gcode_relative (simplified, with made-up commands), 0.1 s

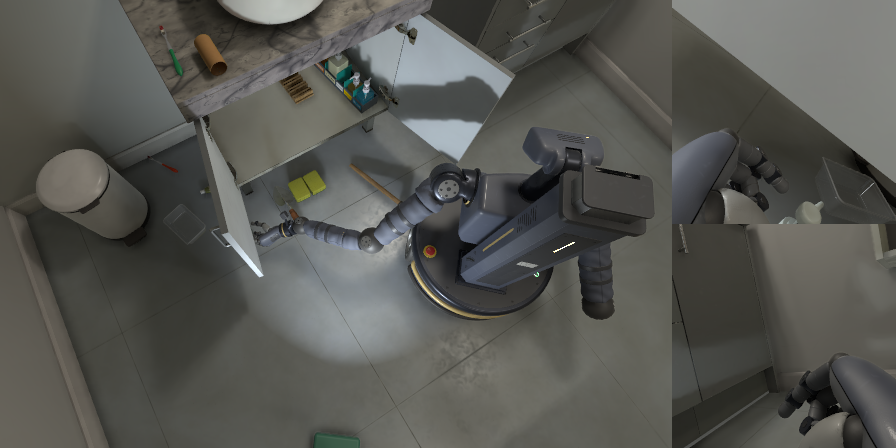R 357 -313 284, 74 49 -45, 67 -58 47, 22, tips 14 22 124, 15 73 125, 6 44 74, -10 40 66, -21 39 59. L -108 902 129, 27 90 -34, 96 -28 0, 23, tips 15 -20 125, 15 -74 125, 6 -43 74, -10 -41 66, -22 -40 60. Base. Camera -523 470 1621, 33 6 -94, 22 -98 1

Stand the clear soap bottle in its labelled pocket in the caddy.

T1 G91 G1 X0.0 Y0.0 Z0.0 A0.0 B0.0 C0.0 S21.4
T2 G91 G1 X2.4 Y7.4 Z-1.0 A0.0 B0.0 C0.0 S23.7
